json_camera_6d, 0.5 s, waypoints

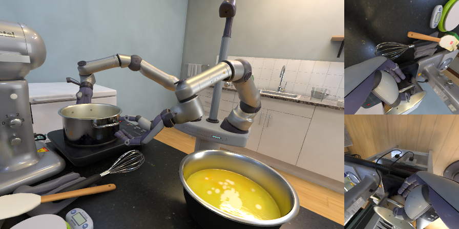R -437 -48 814, 35 21 -91, -12 98 18, 40, tips 17 23 137, 25 79 138, 6 80 137, -14 80 134. L -175 42 600, -97 -25 6, 23 -95 -23, 39, tips 16 -24 137, 25 -79 138, 5 -80 138, -14 -80 134. Camera 1171, 9 -95 -29
{"right": {"position": [-0.437, -0.048, 0.814], "rotation": [-0.929, -0.044, -0.368, -0.118, 0.976, 0.181], "gripper": 0.040, "thumb": [0.017, 0.023, 0.137], "index": [0.025, 0.079, 0.138], "middle": [0.006, 0.080, 0.137], "ring": [-0.014, 0.080, 0.134]}, "left": {"position": [-0.175, 0.042, 0.600], "rotation": [-0.112, 0.209, -0.971, 0.229, -0.946, -0.230], "gripper": 0.039, "thumb": [0.016, -0.024, 0.137], "index": [0.025, -0.079, 0.138], "middle": [0.005, -0.080, 0.138], "ring": [-0.014, -0.080, 0.134]}}

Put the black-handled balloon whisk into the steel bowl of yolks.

{"right": {"position": [-0.436, -0.078, 0.827], "rotation": [-0.787, -0.214, -0.579, -0.404, 0.888, 0.220], "gripper": 0.040, "thumb": [0.017, 0.023, 0.137], "index": [0.025, 0.079, 0.138], "middle": [0.005, 0.079, 0.137], "ring": [-0.014, 0.081, 0.134]}, "left": {"position": [-0.152, 0.038, 0.595], "rotation": [-0.240, -0.071, -0.968, 0.242, -0.970, 0.011], "gripper": 0.040, "thumb": [0.016, -0.023, 0.137], "index": [0.025, -0.079, 0.138], "middle": [0.005, -0.080, 0.138], "ring": [-0.014, -0.080, 0.134]}}
